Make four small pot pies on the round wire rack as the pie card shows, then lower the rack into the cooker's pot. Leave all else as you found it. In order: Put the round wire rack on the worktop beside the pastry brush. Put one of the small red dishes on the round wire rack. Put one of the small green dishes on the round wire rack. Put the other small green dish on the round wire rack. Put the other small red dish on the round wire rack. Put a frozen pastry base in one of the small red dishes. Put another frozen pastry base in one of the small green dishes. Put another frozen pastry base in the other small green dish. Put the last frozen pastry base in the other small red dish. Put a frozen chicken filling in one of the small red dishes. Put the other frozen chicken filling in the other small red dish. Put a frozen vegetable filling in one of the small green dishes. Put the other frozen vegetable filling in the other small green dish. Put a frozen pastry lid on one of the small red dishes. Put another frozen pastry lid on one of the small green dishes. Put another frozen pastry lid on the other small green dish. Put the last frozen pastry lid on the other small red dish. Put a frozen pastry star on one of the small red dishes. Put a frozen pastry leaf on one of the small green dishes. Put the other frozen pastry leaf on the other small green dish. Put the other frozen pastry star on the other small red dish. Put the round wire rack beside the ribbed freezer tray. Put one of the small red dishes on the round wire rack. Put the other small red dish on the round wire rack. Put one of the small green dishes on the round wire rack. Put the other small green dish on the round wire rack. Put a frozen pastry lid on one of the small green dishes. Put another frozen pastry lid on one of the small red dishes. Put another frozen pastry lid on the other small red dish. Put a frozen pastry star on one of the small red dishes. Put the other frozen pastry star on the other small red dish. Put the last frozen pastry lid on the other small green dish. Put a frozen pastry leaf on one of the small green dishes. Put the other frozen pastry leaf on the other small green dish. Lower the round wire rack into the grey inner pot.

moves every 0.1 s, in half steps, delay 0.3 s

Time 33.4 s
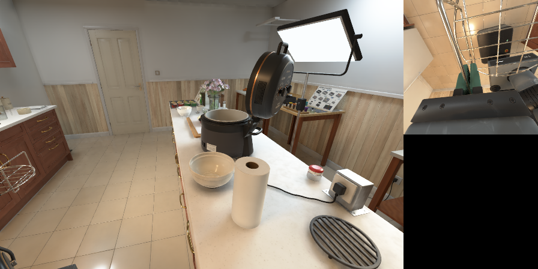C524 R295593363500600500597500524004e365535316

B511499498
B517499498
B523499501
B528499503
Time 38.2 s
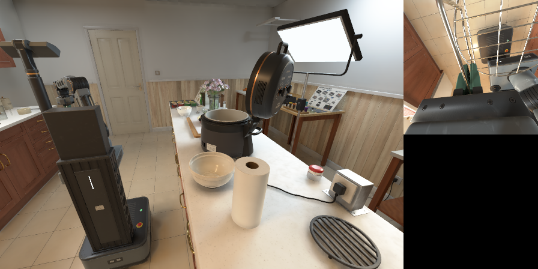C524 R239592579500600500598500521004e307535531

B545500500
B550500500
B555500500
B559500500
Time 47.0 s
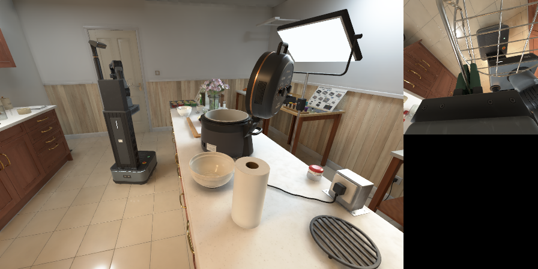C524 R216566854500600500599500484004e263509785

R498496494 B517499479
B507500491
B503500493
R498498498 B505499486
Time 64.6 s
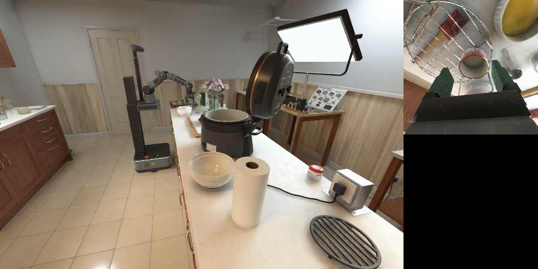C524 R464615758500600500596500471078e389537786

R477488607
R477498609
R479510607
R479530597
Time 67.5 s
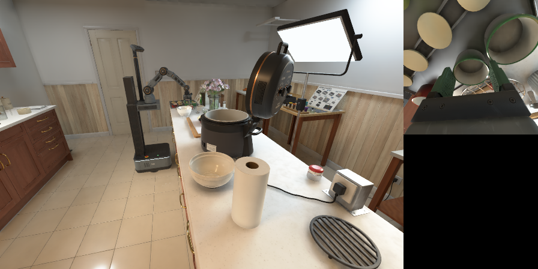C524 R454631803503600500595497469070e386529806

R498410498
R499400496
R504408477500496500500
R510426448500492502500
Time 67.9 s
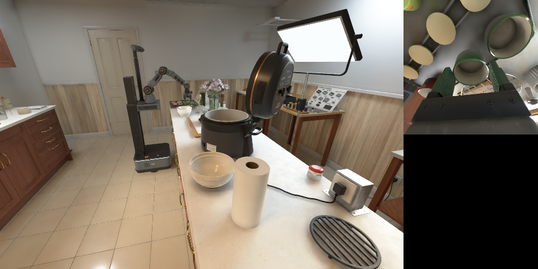C524 R454621804500600500595500470070e381524806

R516450422500488502500
R520468408500486500500
R519480404500486500500
R521486403500486500500
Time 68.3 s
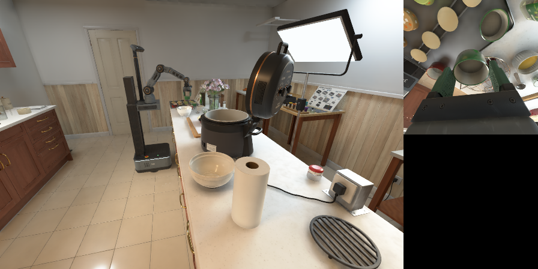C524 R455603796500600500596500474070e377522803

R517512418498486500500
R511554445
R506584475498496498500
R503594493
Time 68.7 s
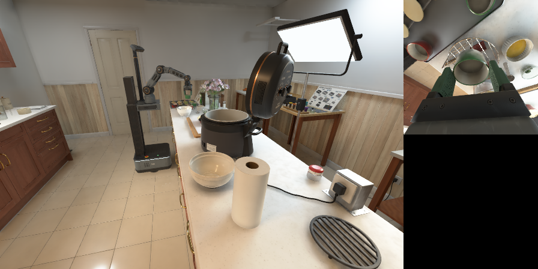C524 R460599776499600501599501484070e381526795

R500582500
R498566502
R500540502
R500518500
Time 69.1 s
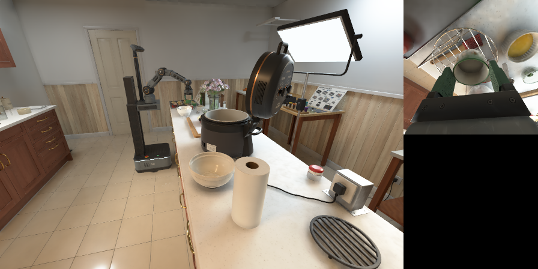C524 R461616771500600500599500487070e387532792

hold
hold
hold
R500508502
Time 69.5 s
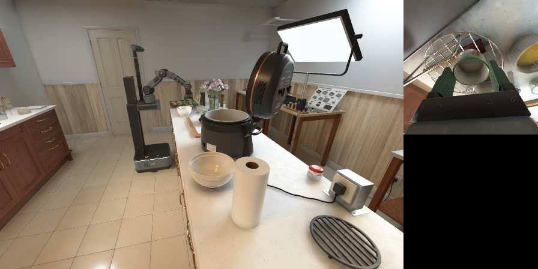C524 R460624771500600500599500487070e388534792

R500518502
R500520500
R500514500502500500510
R500512500500500500508
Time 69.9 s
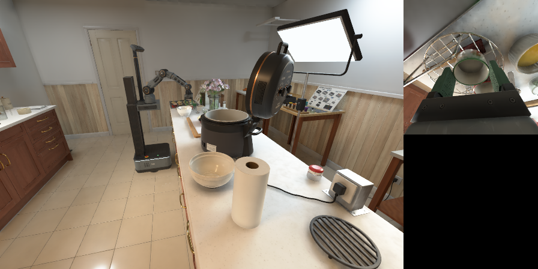C524 R460625771500600500599500487070e389535792

R500512500500500502500
hold
R500498500
R498474500
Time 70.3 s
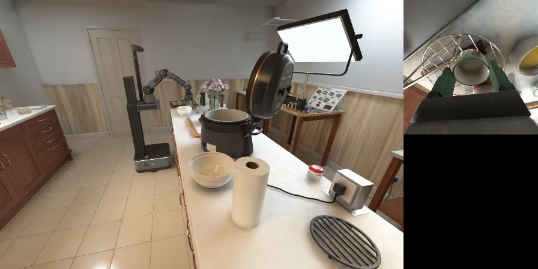C524 R460627771500600500599500487080e389535792

R500454502
R503432506
R507420515500498500500
R514424536500494500500
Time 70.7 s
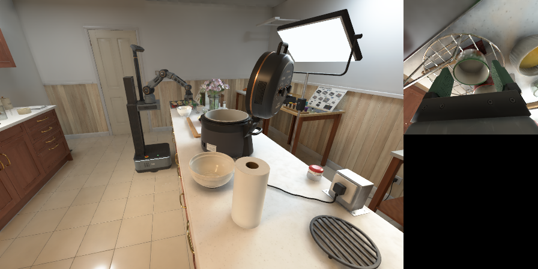C524 R460623771500600500599500487078e388534792

R522440559500490500506
R529476576500486500500
R532508584500486500500
R534532584500486500500
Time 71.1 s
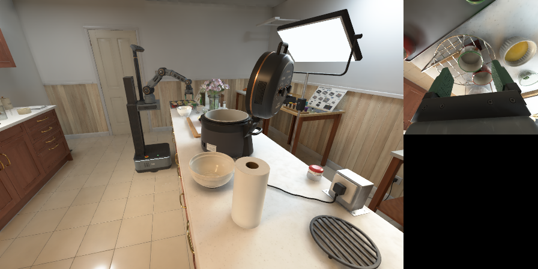C524 R463607778500600500600500491078e385529796

R533542582500486500500
R531548578500486500500
R527546569502488500500
R520542551502492500500
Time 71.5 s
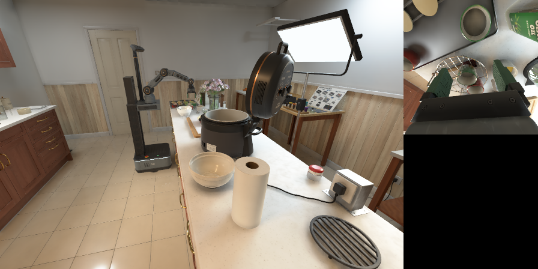C524 R470612796500600500600500501084e391534803

R514536534500494500500
R507524517
hold
hold
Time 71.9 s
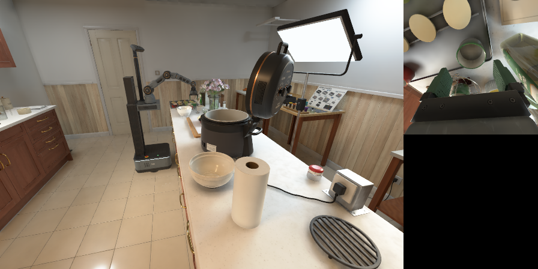C524 R475621807499600500600501508084e396541808

R500498500
hold
hold
R500518498
R500536498
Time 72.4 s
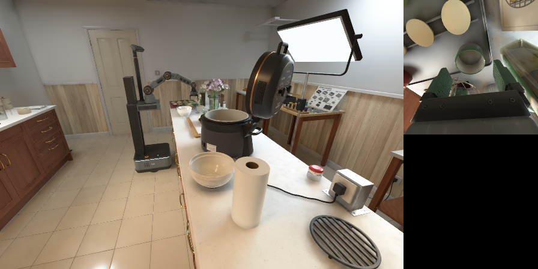C524 R475622808500600500600500509084e396542808

R498544498
R498538498
R500526498
R500518500
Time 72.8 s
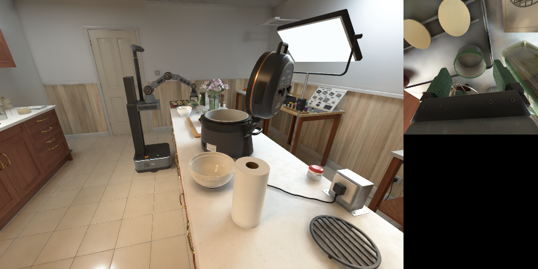C524 R475628808500600500600500509084e398544808

hold
hold
hold
R502500500500500500482
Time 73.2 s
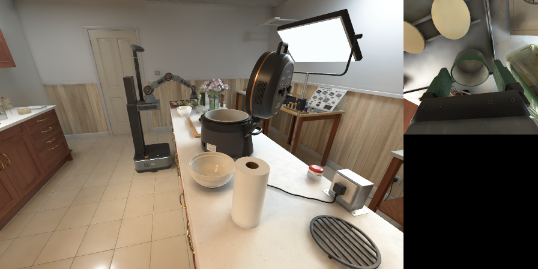C524 R475633808500600500600500509084e399546808

hold
R500500500
hold
hold
hold
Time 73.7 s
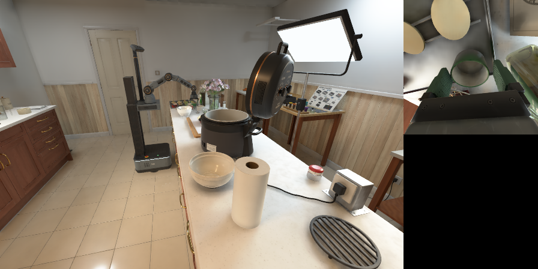C524 R475633808500600500600500509083e399546808

hold
R500500500500500500495
R500488500
R500468500
R500440498
R497416496
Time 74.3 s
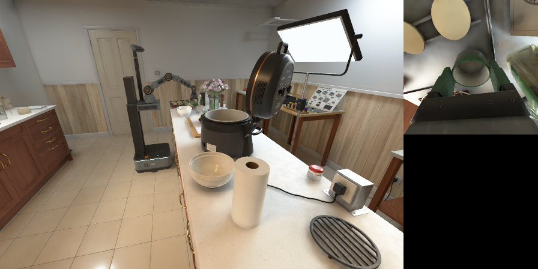C524 R475632808500600500600500509071e398545808

R492404487
R483400472
R474412450
R464432427500498500500
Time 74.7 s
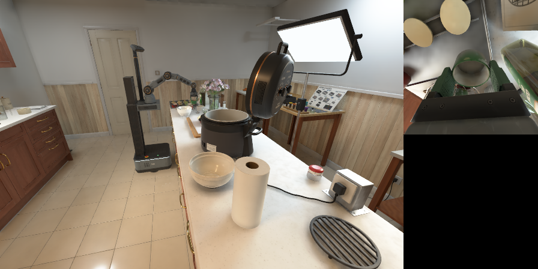C524 R475619807500600500600500509071e394539808

R455456412
R450476405500498500500
R450492403
R449504401
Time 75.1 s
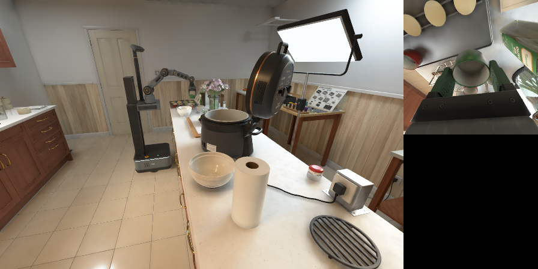C524 R469602795500600500600500509071e386529802

R450512403500498500500
R450520403
R452528404
R454538406498498502500
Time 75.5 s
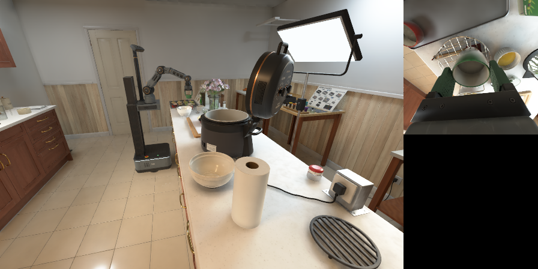C524 R458601775500600500599500510071e379524794

R458554418
R465568433
R477572455
R488564476
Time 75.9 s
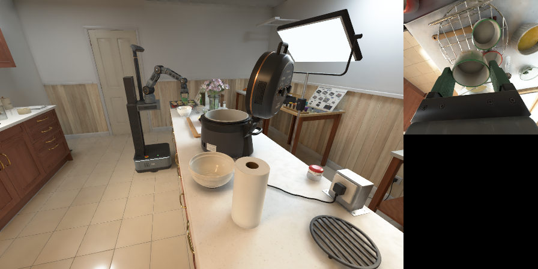C524 R447608755500600500599500512071e377525786

R497544492
R498520498
R500504500
hold
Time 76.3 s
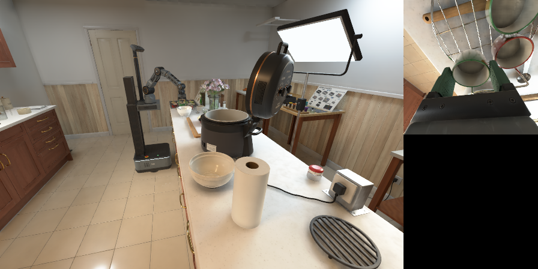C524 R443622746499600500599501512071e379529782

hold
R499510504
R497520507
R499522504
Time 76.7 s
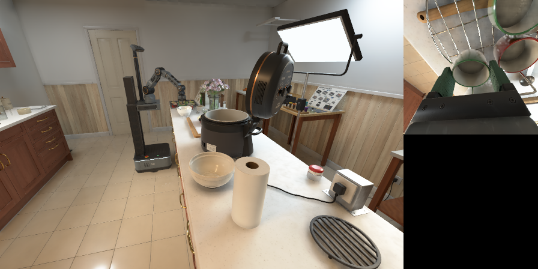C524 R443623746500600500599500512071e379529781

R500514502500500498510
R500506500500500498507
hold
hold
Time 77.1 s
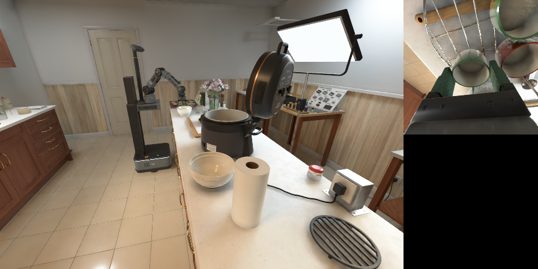C524 R443627747500600500599500512071e380530781

hold
R500500500
R500496500
R500478502
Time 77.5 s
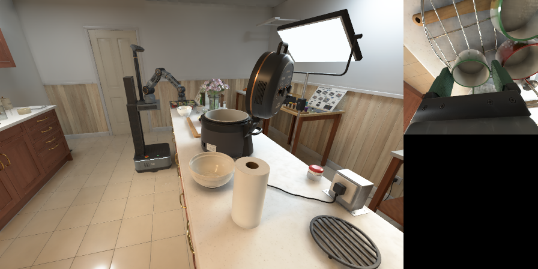C524 R443627747500600500599500512078e380530781

R495456507
R482442525500502500500
R467440548500504500506
R458448566500506500500
R449458575500508502500
